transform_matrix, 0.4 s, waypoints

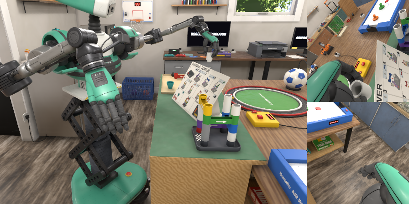R 560 -349 1074, -8 33 -94, 85 -47 -24, 96, tips 15 -12 123, 21 106 124, 4 106 125, -13 107 122, -28 104 102. L 446 519 1103, -1 0 -100, -100 2 1, 27, tips 15 -25 124, 24 -67 125, 5 -68 125, -10 -43 56, -22 -42 51. Base. Camera 976 -720 1338, -57 73 -38, 79 61 0
right matrix: 0.525 0.848 -0.076 0.560 0.814 -0.474 0.334 -0.349 0.247 -0.237 -0.940 1.074; gripper: 0.096; thumb: 0.015 -0.012 0.123; index: 0.021 0.106 0.124; middle: 0.004 0.106 0.125; ring: -0.013 0.107 0.122; little: -0.028 0.104 0.102
left matrix: -0.020 -1.000 -0.008 0.446 -1.000 0.020 0.000 0.519 0.000 0.008 -1.000 1.103; gripper: 0.027; thumb: 0.015 -0.025 0.124; index: 0.024 -0.067 0.125; middle: 0.005 -0.068 0.125; ring: -0.010 -0.043 0.056; little: -0.022 -0.042 0.051
base: 0.000 0.000 0.000

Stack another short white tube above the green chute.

right matrix: 0.525 0.848 -0.076 0.560 0.814 -0.474 0.335 -0.349 0.248 -0.238 -0.939 1.074
left matrix: -0.021 -1.000 -0.005 0.540 -1.000 0.021 -0.001 0.406 0.001 0.005 -1.000 1.099; gripper: 0.012; thumb: 0.019 -0.058 0.112; index: 0.021 -0.050 0.119; middle: 0.005 -0.051 0.118; ring: -0.010 -0.044 0.055
